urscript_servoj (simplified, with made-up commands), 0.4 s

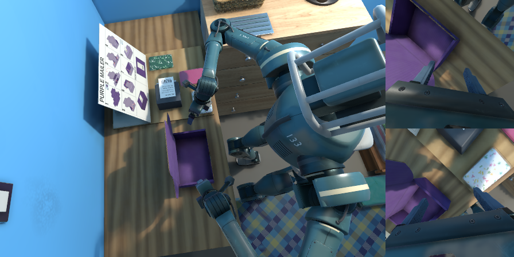R joints 64 57 -68 133 -112 95 -74, 375 -205 921, 22 0 -98, -57 -81 -13, 110. L joints 100 54 -106 124 -90 62 -88, 393 139 936, 12 -30 -95, -37 87 -32, 70. Torso joints 377. Base. Camera 407 212 1822, -1 -35 -94, -99 15 -5
right: servoj([1.1227, 1.0029, -1.1857, 2.3166, -1.9585, 1.6610, -1.2901])
right: rq_move(0)
left: servoj([1.7527, 0.9494, -1.8501, 2.1710, -1.5625, 1.0790, -1.5352])
left: rq_move(93)
set_torso([0.377])
set_base([0.000, 0.000, 0.0000])

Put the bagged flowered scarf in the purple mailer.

right: servoj([1.0865, 1.1223, -1.1204, 2.3038, -1.8458, 1.6339, -1.1138])
left: servoj([1.6995, 1.0912, -1.7966, 2.0932, -1.3147, 1.0309, -1.6251])
set_base([0.000, 0.000, 0.0001])
